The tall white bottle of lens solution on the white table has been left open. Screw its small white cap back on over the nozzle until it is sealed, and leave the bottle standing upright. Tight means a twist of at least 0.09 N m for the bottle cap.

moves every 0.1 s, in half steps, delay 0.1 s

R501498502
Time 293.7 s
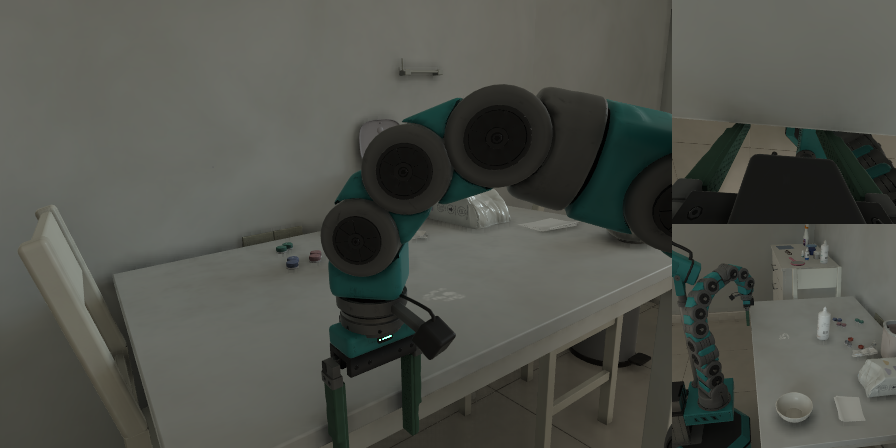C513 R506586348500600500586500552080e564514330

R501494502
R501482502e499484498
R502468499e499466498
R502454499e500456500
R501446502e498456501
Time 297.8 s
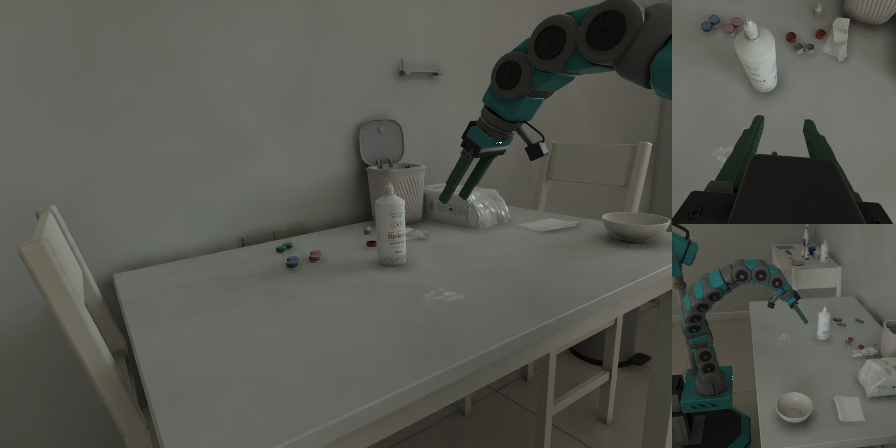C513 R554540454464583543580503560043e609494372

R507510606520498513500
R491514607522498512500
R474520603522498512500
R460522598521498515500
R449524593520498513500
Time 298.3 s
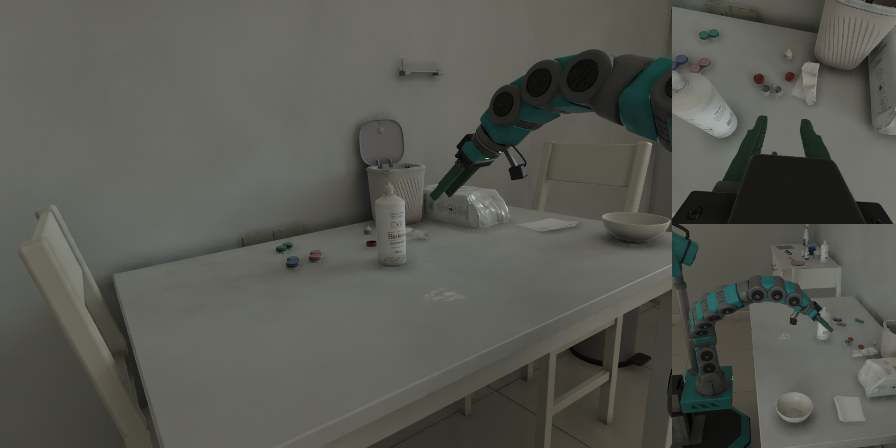C513 R553544483454570555578501563040e612503389

R442524585519498512500
R435530581515498509500
R434530579510500508500
R430532574
R429536572
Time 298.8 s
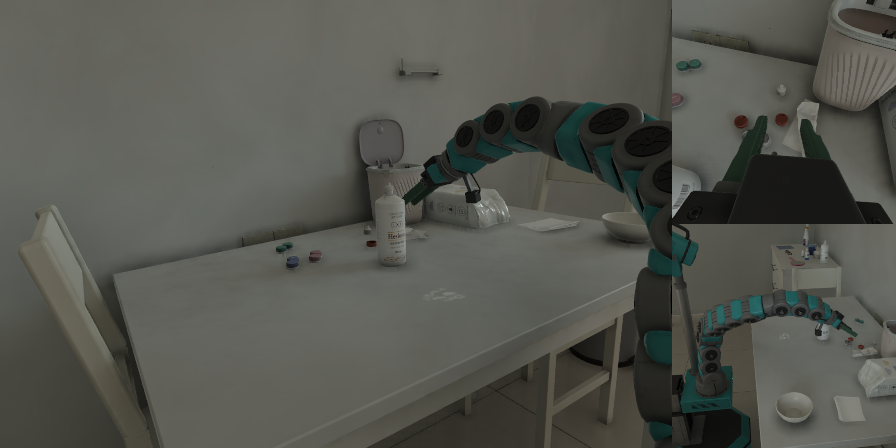C513 R537553507447560560576501565040e601514407

R436532563
R447526554
R457520541
R469514529
R483502518
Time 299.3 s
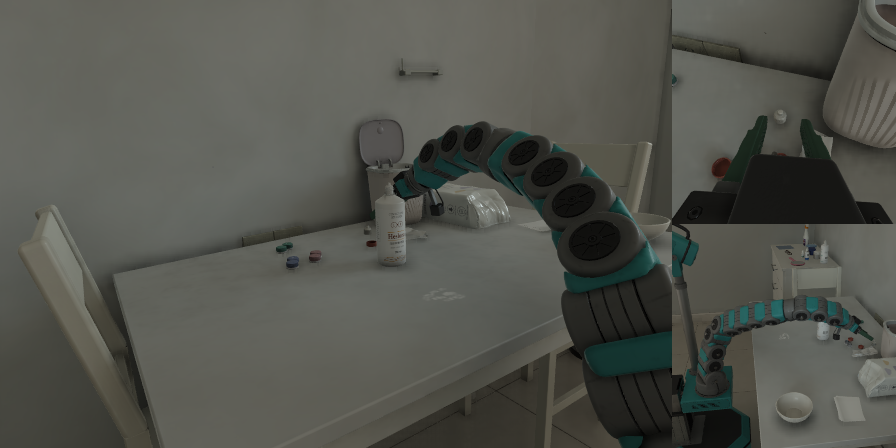C513 R523561523447560561576501565040e580524421

R492500505
hold
hold
R500500500502500499496
R493510507
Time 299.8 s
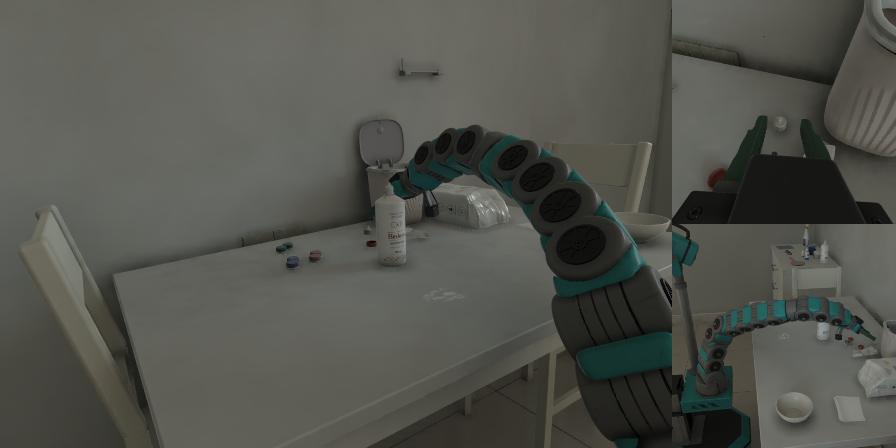C513 R522562524448559562576500565040e576526422

R486522511
R481528514
R482528516
R485526514e474528511
R490524511
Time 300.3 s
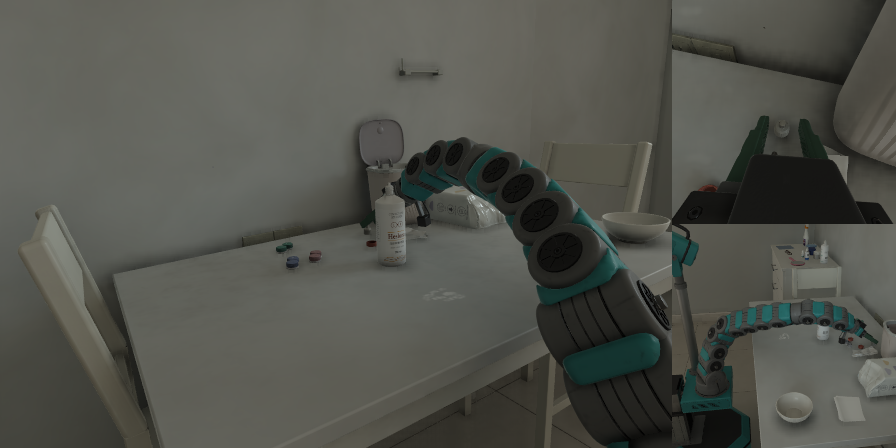C513 R517569528448559561576500565036e571530426

R493518507
R495512503
R500504500
R502500499
hold
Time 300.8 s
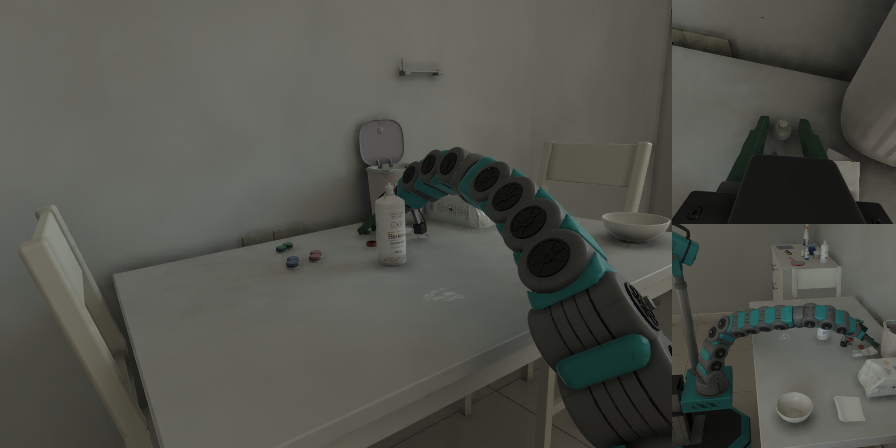C513 R516573530448559562576500565036e569534427

R502498499500500500464
hold
hold
hold
hold
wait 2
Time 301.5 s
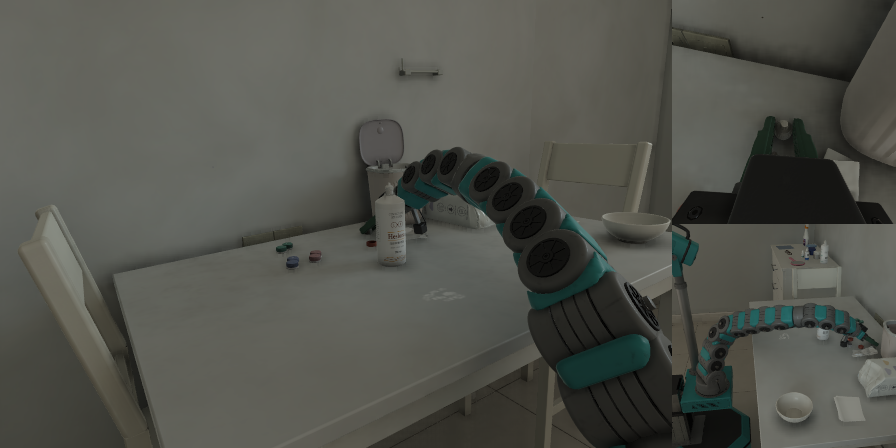C513 R516573530448559562576500565021e569534427

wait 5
R501496497
hold
hold
R502498499
hold
R502494499
R502480496
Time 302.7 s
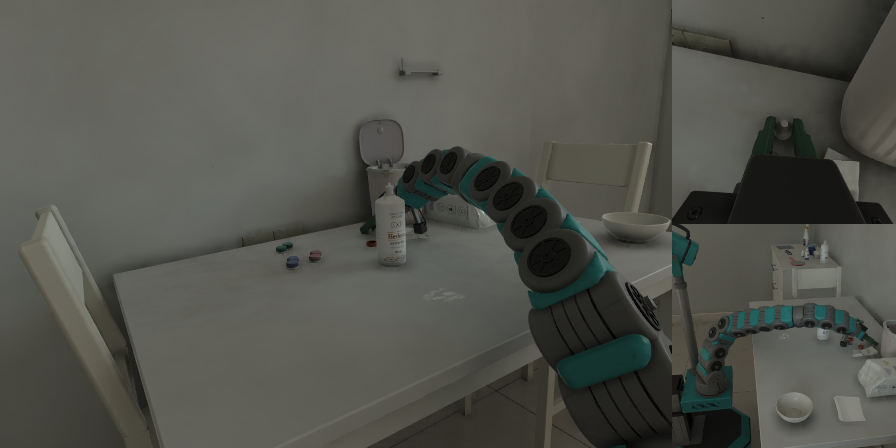C513 R516573530448559562576500565020e569534427

R502464492
R502446487501494502500
R503434482501488502500
R504422472499482503500
R506408461500478504500
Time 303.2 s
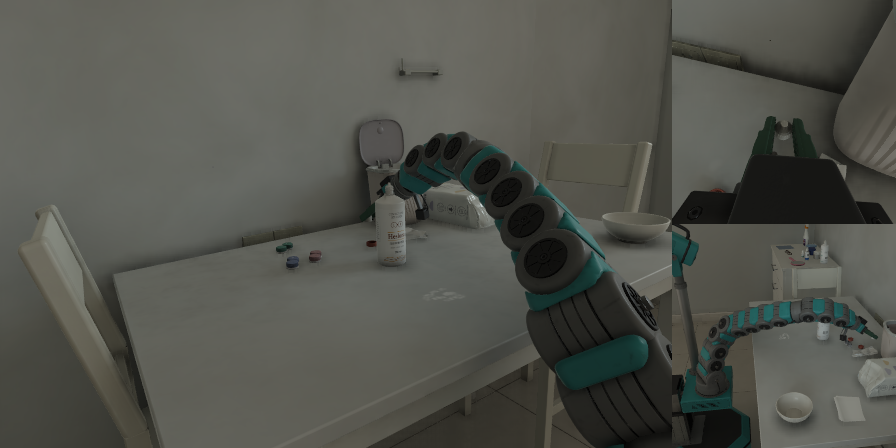C513 R516562527445559560573500568020e569530426

R504408450502476503500
R505416440502474503500
R508422434500474504500
R512428424500472504500
R513440414500470504500
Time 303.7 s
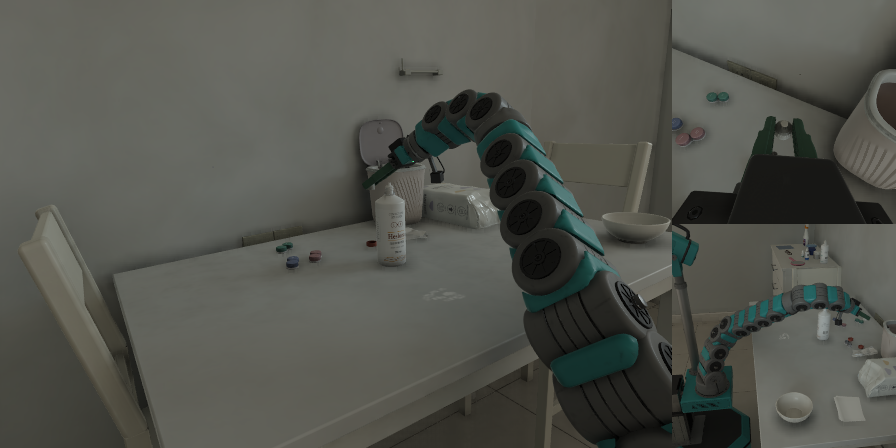C513 R517538513432555547557501582020e573521424

R517446410500470504500
R517458402500468504500
R518470400500468504500
R519486399499466503500
R521498402499464503500
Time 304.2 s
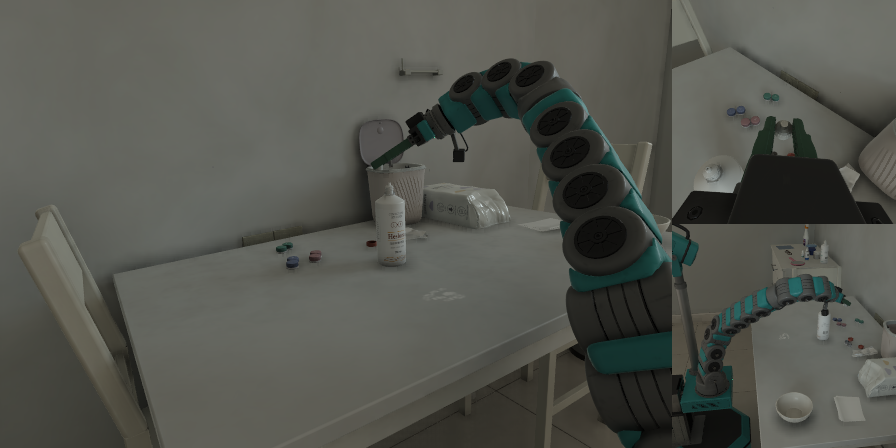C513 R520525488419552528533500595020e589511413

R516506419500468504500
R511510439499474503500
R508512460498480501500
R506510475498486501500
R503504489501492502500
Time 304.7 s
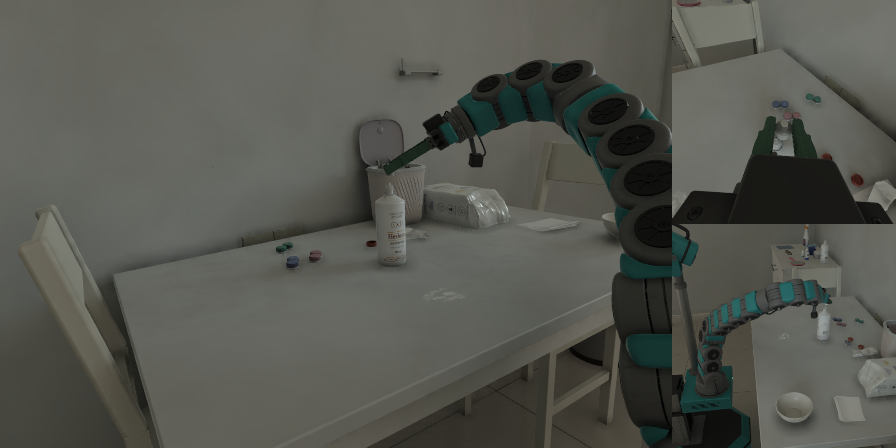C513 R524527468413549507508500600020e601511408

hold
hold
hold
R501502497
R501506497
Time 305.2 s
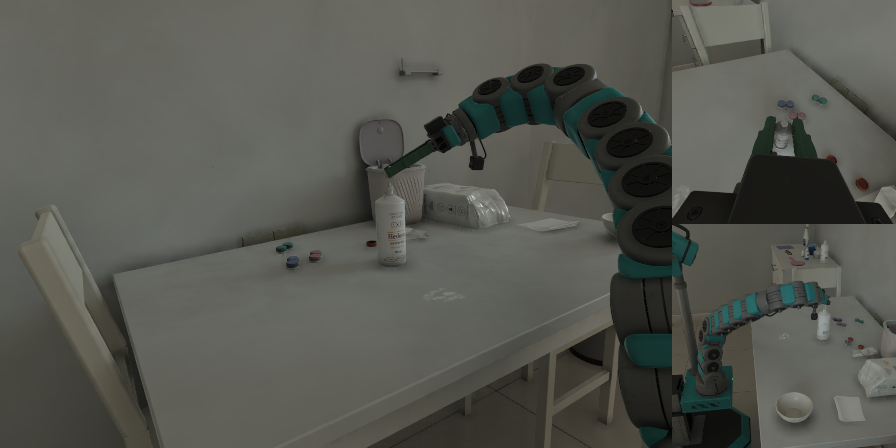C513 R524527467413548504504500600020e601512409

R502508499
R500510500
R500510500
R502510499
R501510497
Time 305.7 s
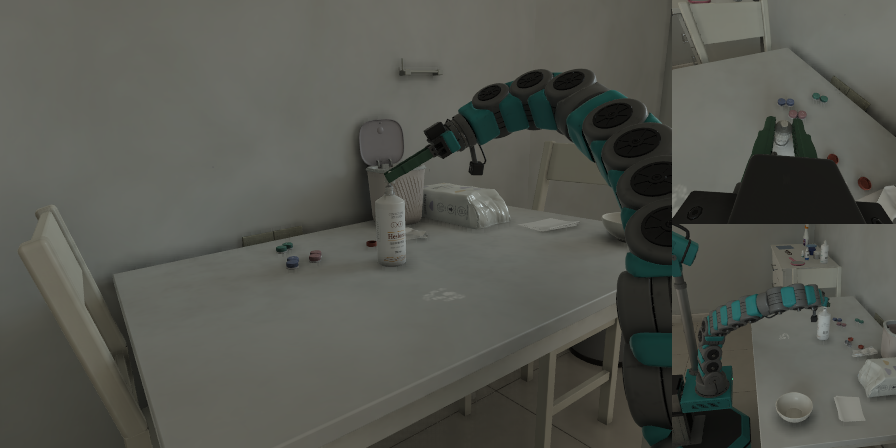C513 R524530467412548504504500600020e603513409

R498510497
R496506498
R497502499500500496500
R497502499500500488500
R499504498499500484500
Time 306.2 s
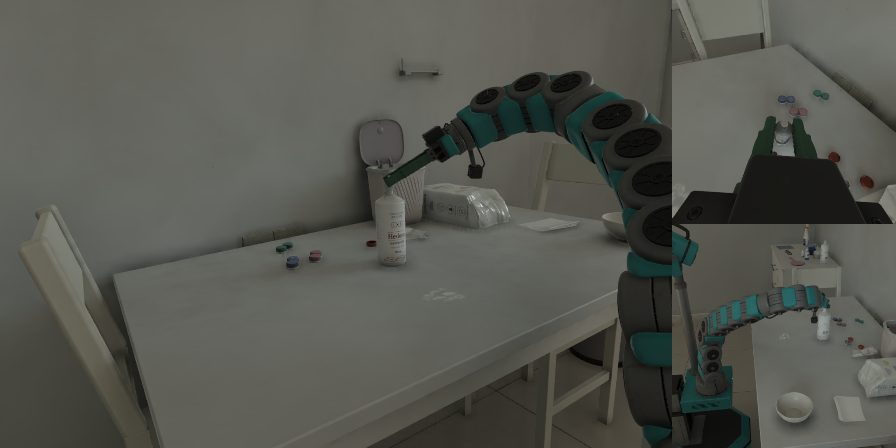C513 R523532467414551504504500600020e603513409

R499504498500500486500
R502502499501500490500
R503504498
R501506497499500498500
R501504497
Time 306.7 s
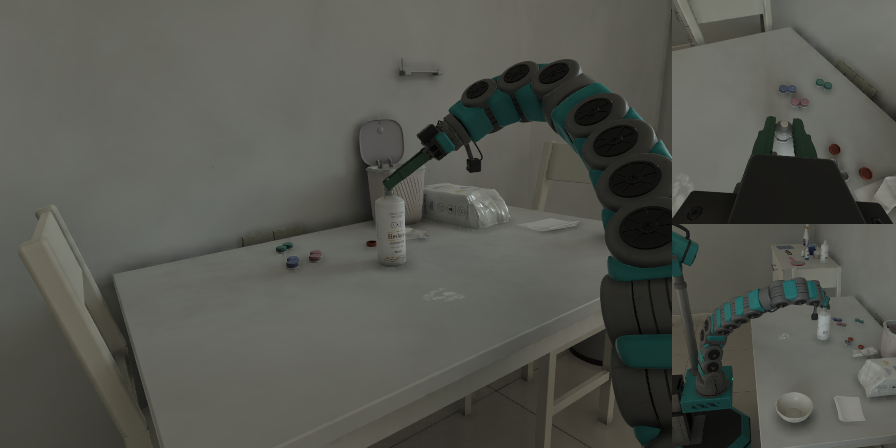C513 R523534467419558503504500600020e597510409

R502506499
R502498499500500500500
hold
hold
hold
